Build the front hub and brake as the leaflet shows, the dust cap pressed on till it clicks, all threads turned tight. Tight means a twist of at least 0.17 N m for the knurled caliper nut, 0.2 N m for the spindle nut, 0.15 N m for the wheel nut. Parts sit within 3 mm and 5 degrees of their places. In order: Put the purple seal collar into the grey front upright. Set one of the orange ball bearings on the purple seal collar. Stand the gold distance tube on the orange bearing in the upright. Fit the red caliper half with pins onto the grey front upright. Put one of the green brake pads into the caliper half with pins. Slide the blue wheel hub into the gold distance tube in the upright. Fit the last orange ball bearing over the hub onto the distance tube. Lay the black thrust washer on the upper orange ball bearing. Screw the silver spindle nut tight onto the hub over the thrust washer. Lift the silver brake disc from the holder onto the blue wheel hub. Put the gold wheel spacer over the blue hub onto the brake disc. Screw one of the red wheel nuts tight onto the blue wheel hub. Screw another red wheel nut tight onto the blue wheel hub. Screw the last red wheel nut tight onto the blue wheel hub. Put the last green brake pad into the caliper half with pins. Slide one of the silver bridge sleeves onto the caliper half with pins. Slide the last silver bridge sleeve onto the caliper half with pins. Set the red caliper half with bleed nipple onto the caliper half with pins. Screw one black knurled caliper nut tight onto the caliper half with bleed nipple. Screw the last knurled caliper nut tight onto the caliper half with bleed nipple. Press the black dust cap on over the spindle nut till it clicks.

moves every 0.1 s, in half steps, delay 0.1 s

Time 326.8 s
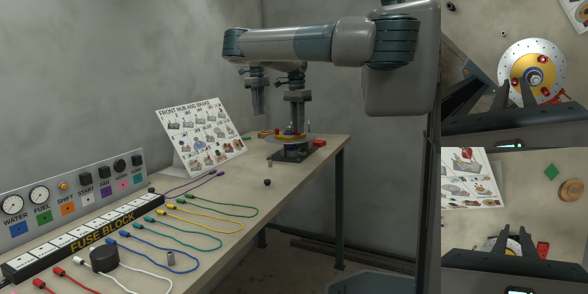C514 R541558616500600500573500569028e618483650 L574572564499600500452500588028e517484505

L500498498500366500500
L502498498500366500500
L502498496502364500500
L502498496502364500500
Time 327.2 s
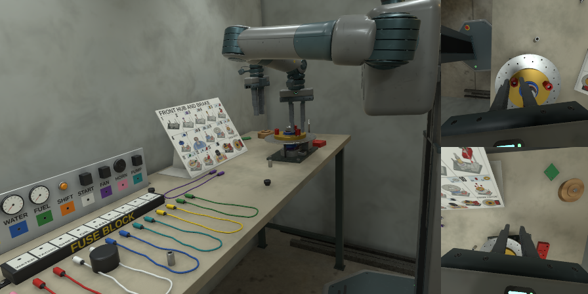C514 R541558616500600500573500569028e618483650 L573572564500600499403500525028e517483505

L501498496502364500500e502490500
L500498498500366500500
L502498498500366500500
L502498498500364500500
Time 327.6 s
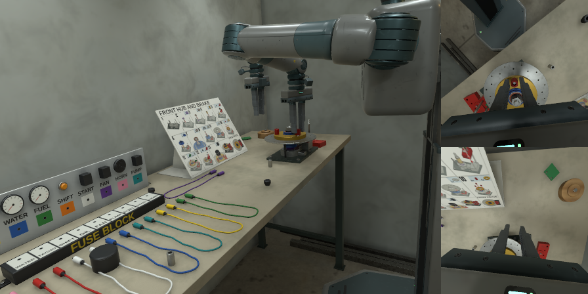C514 R541558616500600500573500569028e618483650 L574572564500600500417500445028e517481505

L501498496500366500500
L501498496500398500500
L501498496500442500500
L502498498
